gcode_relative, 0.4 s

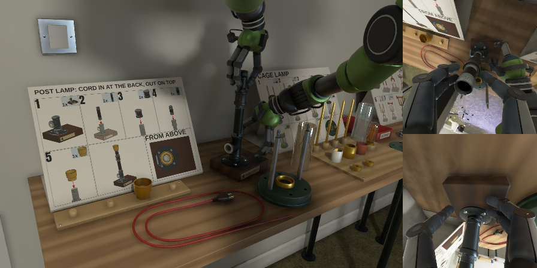R 612 -243 61, 11 41 -91, -94 -25 -23, 60, tips 0 -39 145, 12 38 146, -12 38 147. L 594 -181 279, -4 21 -98, 22 -95 -21, 37, tips 0 28 145, 12 -26 146, -12 -26 146. Base. Camera -97 335 451, 81 -46 -36, -48 -88 5

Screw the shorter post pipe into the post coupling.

T1 G91 G1 X0.0 Y0.0 Z0.0 A0.0 B0.0 C0.0 S70.2
T2 G91 G1 X0.0 Y0.0 Z0.1 A0.0 B0.0 C-1.1 S25.6
T2 M100 (thumb) 0.0 -3.6 0.0
T2 M100 (index) 0.0 5.9 0.0
T2 M100 (middle) 0.0 6.3 0.0
